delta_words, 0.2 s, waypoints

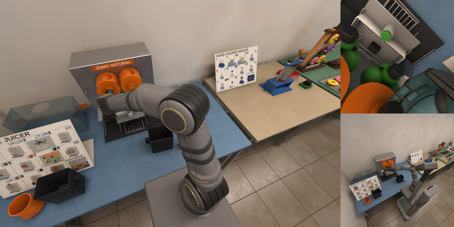R -298 450 498, -36 0 93, -23 97 -9, 25, tips 13 21 105, 18 57 105, 3 58 105. Base. Camera 786, 0 77 64, 100 0 0

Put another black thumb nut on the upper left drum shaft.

R left 1 tipaway 0 close 14t500501500i500500500m500500500
